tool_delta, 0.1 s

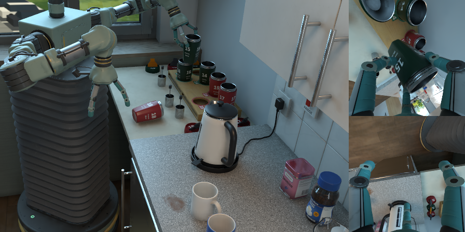R -203 703 1252, 0 100 0, 40 0 92, 142, tips 0 -82 147, 71 41 147, -71 41 147. L 113 702 1895, 47 83 -31, 82 -28 49, 74, tips 0 52 146, 26 -17 145, -44 -27 147. Base. Camera 1827, 3 51 86, 100 -6 0

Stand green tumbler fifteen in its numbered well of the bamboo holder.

R500500500 L553559490500499499485t499471494i500500500m529537486 B500500500
